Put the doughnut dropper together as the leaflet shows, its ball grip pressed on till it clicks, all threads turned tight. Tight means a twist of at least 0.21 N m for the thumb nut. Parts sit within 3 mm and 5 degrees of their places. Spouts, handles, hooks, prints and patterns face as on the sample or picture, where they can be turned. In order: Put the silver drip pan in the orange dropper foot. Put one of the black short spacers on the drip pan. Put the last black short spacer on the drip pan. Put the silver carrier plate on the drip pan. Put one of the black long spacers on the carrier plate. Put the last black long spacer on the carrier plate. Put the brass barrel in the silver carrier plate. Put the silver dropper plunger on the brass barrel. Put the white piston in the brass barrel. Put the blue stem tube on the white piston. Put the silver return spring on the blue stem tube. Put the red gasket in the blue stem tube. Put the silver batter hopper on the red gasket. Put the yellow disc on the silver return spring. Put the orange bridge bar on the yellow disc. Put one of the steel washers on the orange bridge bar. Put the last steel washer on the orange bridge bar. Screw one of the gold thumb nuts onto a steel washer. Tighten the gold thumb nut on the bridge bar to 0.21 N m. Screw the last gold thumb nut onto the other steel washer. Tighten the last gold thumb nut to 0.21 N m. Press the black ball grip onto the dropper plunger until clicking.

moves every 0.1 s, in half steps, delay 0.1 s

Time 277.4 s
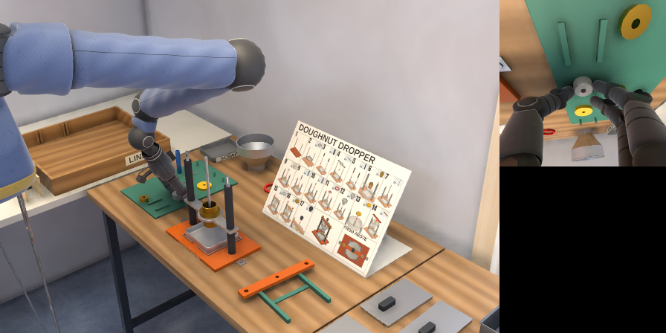C528 R438748675530589534446487583029t500474676i515526678m485525678e490615592

Ri500485495
Ri500484495
Ri500482495
Rt500514495m500498500
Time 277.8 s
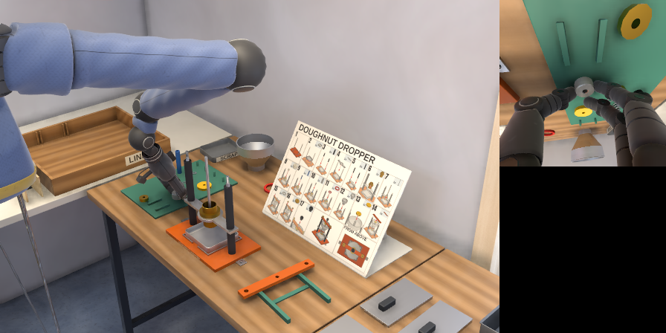C528 R438748675530589534446486583018t500479675i515526677m485512673e490615592

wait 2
Rt500515495i500480494m500498500
R498498498
R498490498
R498478498
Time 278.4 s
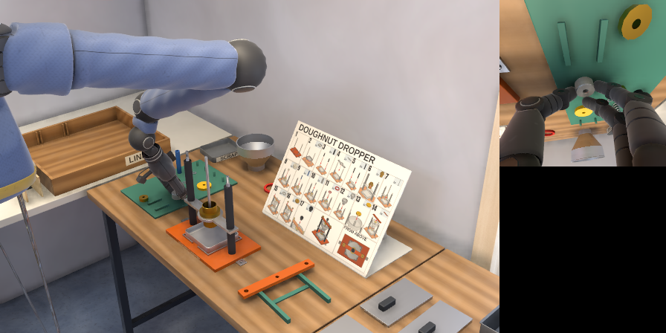C528 R438748675529589534446486583016t500479675i515527678m485510674e491615592

R500456498500502500500t500509497i500482495m500503501
R504438494500506500500t500508497e508462500
R507418486500512500500t500509497e508450502
R513406479500518498500i500483495e510442503
